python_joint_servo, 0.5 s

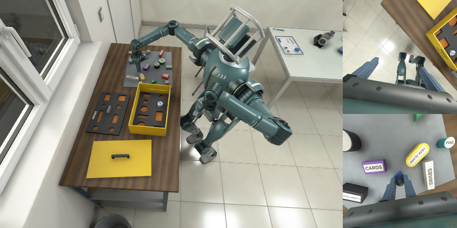R joints 102 87 -112 90 -89 79 -134, 382 -545 60, 1 0 -100, 69 72 0, 21. L joints 133 56 -100 115 -57 103 -120, 348 231 323, 0 0 -100, 0 -100 0, 110. Torso joints 348. Base. Camera 772 586 1107, -31 -48 -82, -87 49 4
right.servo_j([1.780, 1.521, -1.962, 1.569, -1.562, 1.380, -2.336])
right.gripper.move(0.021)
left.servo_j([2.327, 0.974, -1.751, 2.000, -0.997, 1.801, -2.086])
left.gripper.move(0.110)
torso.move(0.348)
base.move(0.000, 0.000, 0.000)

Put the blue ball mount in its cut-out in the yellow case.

right.servo_j([1.973, 1.427, -2.017, 1.739, -1.528, 1.512, -1.989])
right.gripper.move(0.016)
left.servo_j([2.326, 0.975, -1.754, 2.003, -0.999, 1.797, -2.086])
torso.move(0.349)
